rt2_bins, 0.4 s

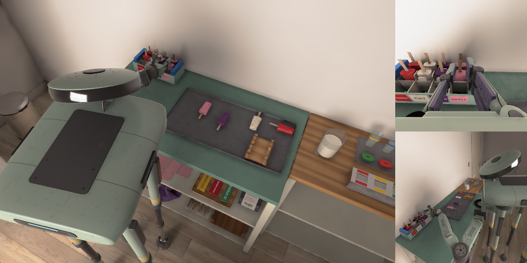R 804 23 140, 94 -21 -27, -22 -98 0, 21. Base. Camera -377 -407 1124, 60 12 -79, 22 -98 2

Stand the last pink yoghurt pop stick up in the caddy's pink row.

0 128 128 128 128 128 128 210 123 92 128
